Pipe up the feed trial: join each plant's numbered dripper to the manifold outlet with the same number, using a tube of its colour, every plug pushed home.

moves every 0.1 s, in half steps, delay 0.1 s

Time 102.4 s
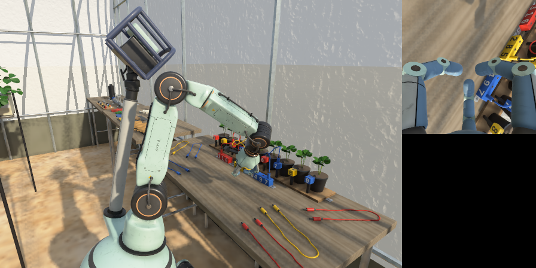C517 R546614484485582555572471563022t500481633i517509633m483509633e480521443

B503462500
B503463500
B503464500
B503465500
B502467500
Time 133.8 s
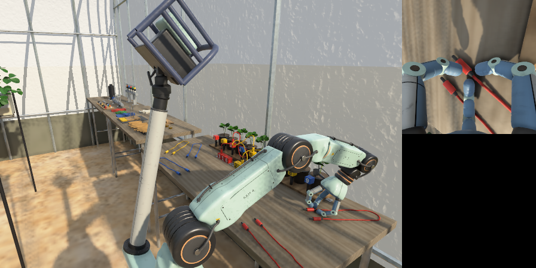C517 R611637450443582500582557500022t500480632i516509633m484509632e568566419

R500504500i495498499m504498500
Rt500504500i496498500m504498500
Rt500504500i496498500m504498500
R500504500m504498500
R500504500t500498500i496498500m504498500
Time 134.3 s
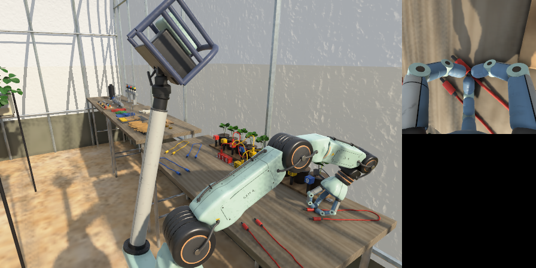C517 R611637450443582500582557500010t500486632i510506632m489506633e568566418

R500502500i496498500m501500500
R500494500t500499500i500499500m501500499
R500484500t500503499i497498497m504498497
R500476500t500506498i495497495m507497495
R500474500t500506497i494497495m507496495
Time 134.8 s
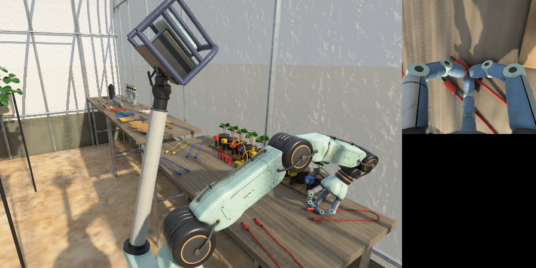C517 R611636450443582500582557500007t500486632i508504633m490505633e568565418

R500472500t500504499i494498496m506497496
R500474500
R500484500i494498496m507498496
Rt500501500
hold
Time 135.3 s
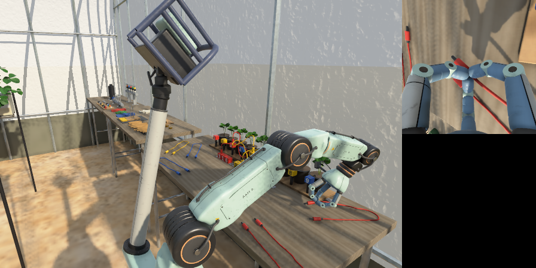C517 R611629450443582500582557500002t500491630i508503632m491504632e567564418

Ri493498496
R496498500502500500500t500502499i491497495m509497495
R482490506504498496500t500506496i487495490m513494490
R463482511505494492500i486494489m514494489
R433480520511490485500t500507496i485494488m515493488
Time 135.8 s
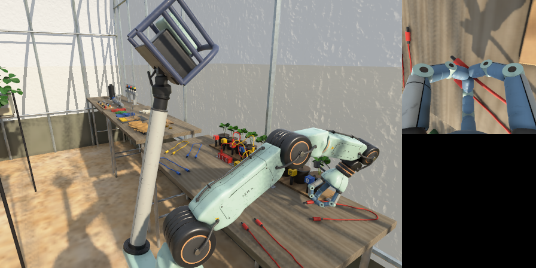C517 R609628451444583501583556501002t500492630i509503633m491503633e566561418

R412482526514486481500
R400484529516484479500i484493487m516493487
R398486531516484477500t500508495i483493486m517492486
R398486533516482477500i482492486
R401488537516482479500t500509494i482492485m518491485
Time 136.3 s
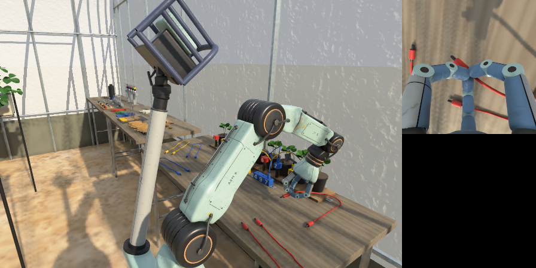C517 R586624458459591506590539518001t500492630i509503633m491503633e542537414

R408488546518482478500i481491484m519491484
R414486556518482478500t500510493i480491483m520491483
R419486567518482478500
R428486576518484478500t500511492i479490481m521490481
R439486582516484479500t500512492i478490480m522490480
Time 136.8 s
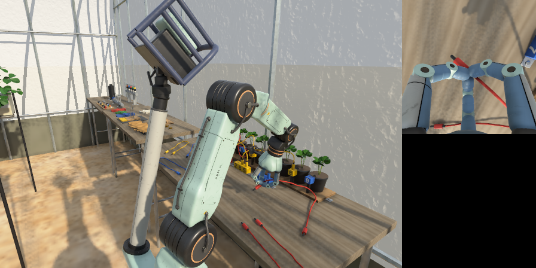C517 R562621473479596515591514539001t500493630i509502633m492503633e521525406

R441486587516484479500
R443488587518484478500t500513490i477489478m523489478
R445488587518484478500
R443486587518482478500t500514489i476488476m524488476
R443488589518482478500
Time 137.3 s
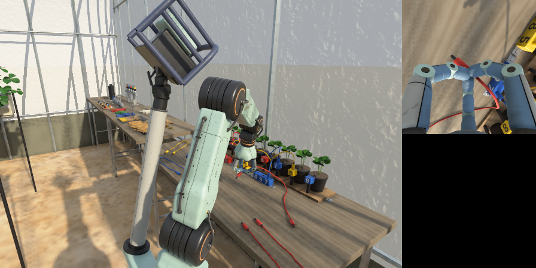C517 R547617496496596528584488552000t500493630i509503634m492503634e517524406

R447488589518484478500i475488474m525487474
R452488590518484478500t500515488i474487474
R462488594518482478500i474487473m526487473
R472488597518482478500
R483490602518482476500
